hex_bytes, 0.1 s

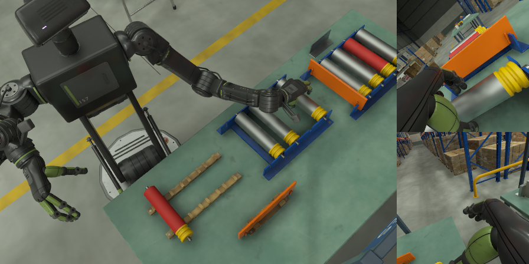R -372 817 275, 74 67 -5, 0 -9 -100, 96, tips 15 -12 123, 21 106 124, 4 106 125, -13 107 122, -28 104 102. L 284 1179 748, 28 93 24, -71 37 -60, 60, tips 15 -9 124, 24 -84 126, 7 -84 126, -10 -41 66, -22 -39 60. Base. Camera 1240, -8 88 46, 100 9 0

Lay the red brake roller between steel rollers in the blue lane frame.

8008008008008008000008008008008008008008008008008008008008008008007FA82672680080B81C5F9800800800800800800800800800800800800800800800800800800
